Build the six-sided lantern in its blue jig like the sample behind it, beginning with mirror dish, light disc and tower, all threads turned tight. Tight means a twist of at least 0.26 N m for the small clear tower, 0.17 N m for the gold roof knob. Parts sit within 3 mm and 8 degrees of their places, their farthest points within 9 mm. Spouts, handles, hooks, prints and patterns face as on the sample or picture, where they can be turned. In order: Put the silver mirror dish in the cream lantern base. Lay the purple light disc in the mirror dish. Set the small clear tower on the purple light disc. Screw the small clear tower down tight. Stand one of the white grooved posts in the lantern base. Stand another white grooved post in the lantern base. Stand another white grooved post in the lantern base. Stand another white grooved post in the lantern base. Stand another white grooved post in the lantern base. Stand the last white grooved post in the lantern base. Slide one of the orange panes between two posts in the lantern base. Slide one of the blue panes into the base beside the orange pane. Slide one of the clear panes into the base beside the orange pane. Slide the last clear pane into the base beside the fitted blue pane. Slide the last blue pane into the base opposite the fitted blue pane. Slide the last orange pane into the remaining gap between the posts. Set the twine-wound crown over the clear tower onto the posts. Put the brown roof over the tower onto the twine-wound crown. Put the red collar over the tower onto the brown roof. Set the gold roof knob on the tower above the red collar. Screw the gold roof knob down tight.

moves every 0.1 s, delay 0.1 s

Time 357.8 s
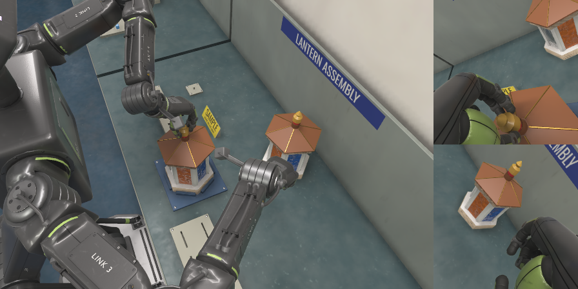C553 R534681353501600500559500581017t517524606i517569608m506543574r490540566l479539559e485624265 L477683398500600499433499426021t515471624i523435625m506435625r490460566l478460559e447610451

L498499501500529500500i498516495r500500497l501500497
L498499501500528500500t500470487i497517494m500514494r500500497
L499499500500517499500t498468486i496519493m500514494l500500498
Lt495467484i496520492m500514493r500500497l500500498
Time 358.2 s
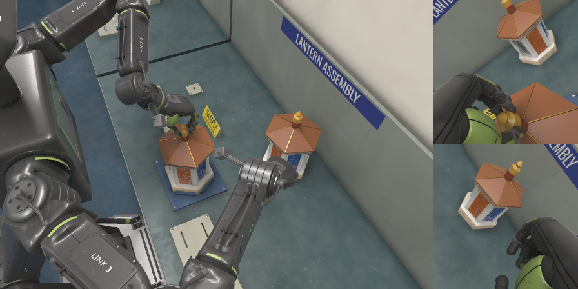C553 R534681353501600500558500581017t517524606i517569608m506543574r490540566l479539559e485624265 L477683398499600500410499456017t522469624i525436625m505437624r490460562l479460556e442609459

Lt493469486i497520493m500513494l500500498
Lt493471487i498519493m501512494r500499497l500499498
L499498499499502500500t492473488i498518494m501511495l500499498
L499499500499511500500t491474489i498517494m501510495
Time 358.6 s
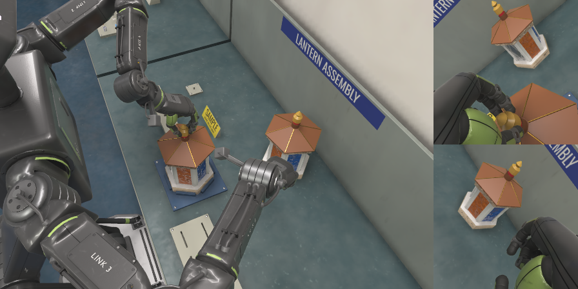C553 R534681353501600500558500581017t517524606i517569608m506543574r490540566l479539559e485624265 L477683398500600500408500461016t522468624i524436625m504438624r490460558l479460553e441609460

L499499499500518500500t490475490m501509496r499499499l500499499
L498499499500513500500t489476490i498515495l500499499
Lt489477491r500499499
Lt489478491r500498499
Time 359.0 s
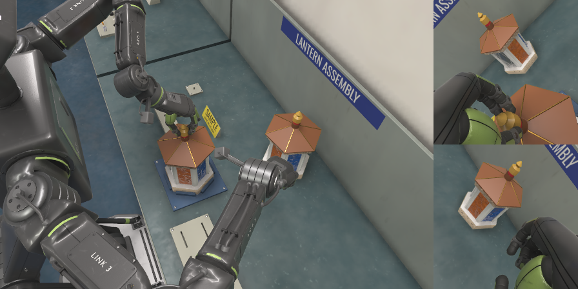C553 R534681353501600500559500581017t517524606i517569608m506543574r490540566l479539559e485624265 L477683398500600500403500477017t520468624i524436625m505437625r490459557l478459551e438610464

hold
L498499500500502500500
L498499500500510500500t489476490
L498499500499516500500e487498513
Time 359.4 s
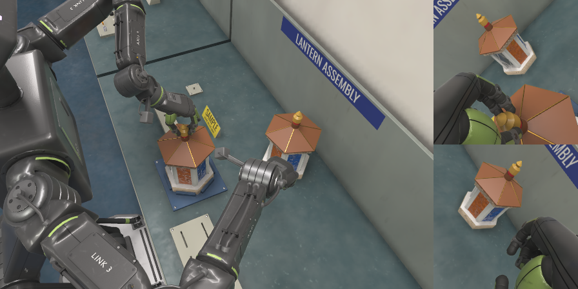C553 R534681353501600500559500581017t517524606i517569608m506543574r490540566l479539559e485624265 L477683398500600500402500478017t520469624i524436625m505437625r490457556l478458551e438610464

L498499500499512500500t489475489m501511495
L499499500500505500500
hold
hold
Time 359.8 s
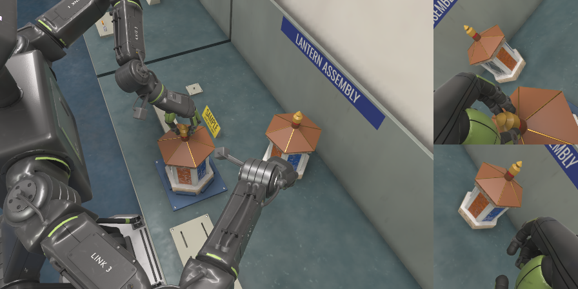C553 R534681353501600500559500581017t517524606i517569608m506543574r490540566l479539559e485624265 L477683398500600500400500493018t517469624i524436625m505436625r490457556l478458551e435609468

L498499501500511500500
L498499501500521500500
L498499501500516500500
Lt489474489i498516495m501512495
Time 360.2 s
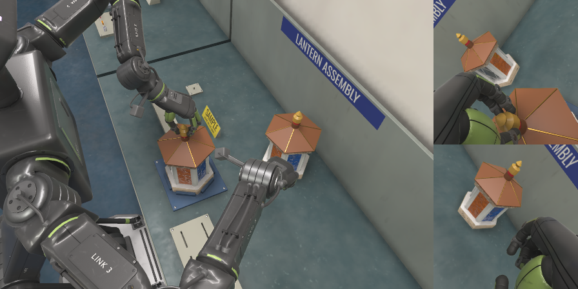C553 R534681353501600500559500581017t517524606i517569608m506543574r490540566l479539559e485624265 L477683398500600500400500508018t517469624i524436625m505436625r490457556l478458551e432610471

hold
hold
Lt494487496i499508498m500506498
Lt500499500i500499500m499500500
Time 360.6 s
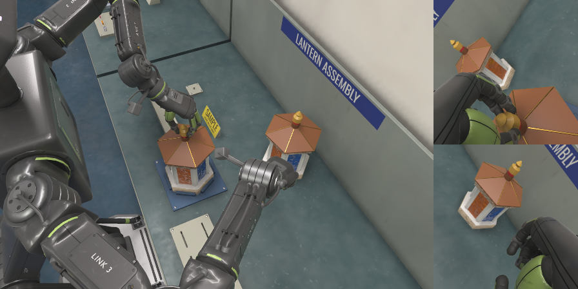C553 R534681353501600500558500581017t517524606i517569608m506543574r490540566l479539559e485624265 L477683398500600500401500512018t517469624i524437626m506436625r490457556l478458551e431610472

Lt500502500i500497500m500498500
L498498500t499504500i500496500m500496500
L499491500t498511500i500490500m501489500r500501502l500501501
L499483500t498520500i499481499m501478499r500503503l501503503
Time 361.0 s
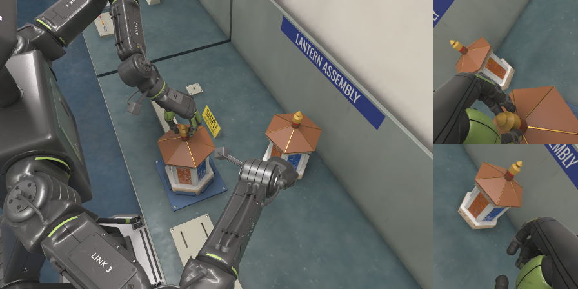C553 R534681353501600500558500581017t517524606i517569608m506543574r490540566l479539559e485624265 L477683398499600500401499512023t518472624i524433626m505433625r490457556l478458551e431610472

L497476501t498516500i499485499m501483500r500502506l501502505
L493471504m501492500r500501504l500501503
L484468508l500500502
L477467512m500502500r500500502l500500502e470481511
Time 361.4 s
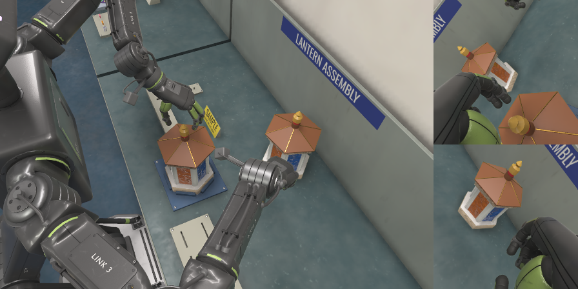C553 R534681353501600500559500581017t517524606i517569608m506543574r490540566l479539559e485624265 L476673399500600500401500513060t515490624i524416625m506414625r490460561l478461555e426605473

L474467513m500501500e467483512
L475469512r500500502l501500502e467487511
L481477509r500500502l501500502
L488485506r500500502
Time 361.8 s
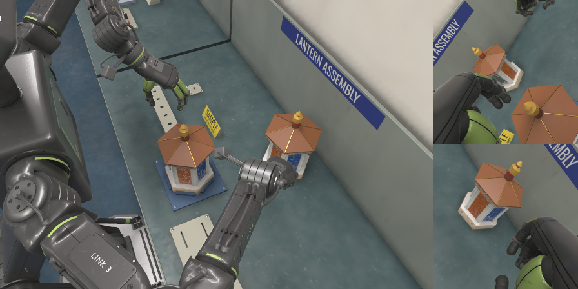C553 R534681353501600500558500581017t517524606i517569608m506543574r490540566l479539559e485624265 L466659404500600500401500513060t515491624i524415625m506415625r490460563l478461557e412598478

L494491504r500500502
Ll500500501
L499499500
hold
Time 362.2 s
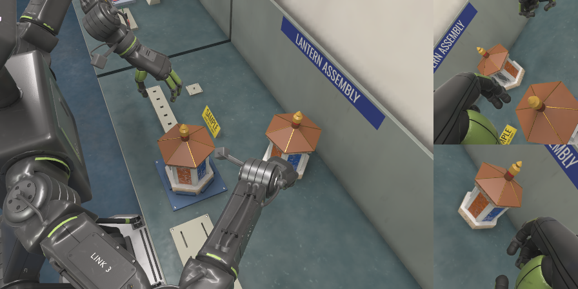C553 R534681353501600500559500581017t517524606i517569608m506543574r490540566l479539559e485624265 L463655406500600500401500513060t515491624i524415625m506415625r490460566l479461559e408597480

hold
hold
hold
hold
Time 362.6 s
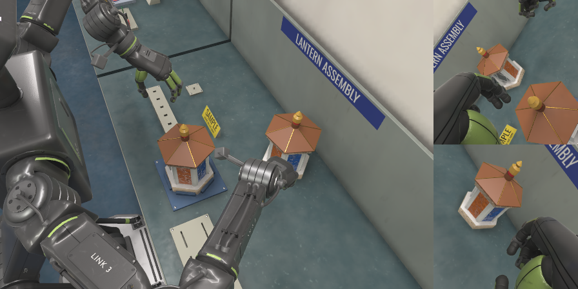C553 R534681353501600500558500581017t517524606i517569608m506543574r490540566l479539559e485624265 L463655406500600500401500513060t515491624i524415625m506415625r490460566l479461560e408597480

hold
hold
hold
hold
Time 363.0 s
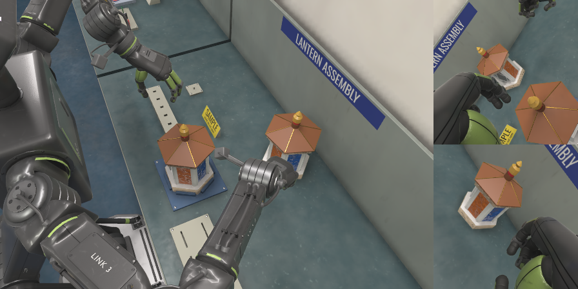C553 R534681353501600500559500581017t517524606i517569608m506543574r490540566l479539559e485624265 L463655406500600500401500513060t515491624i524415625m506415625r490460566l479461560e408597480

done
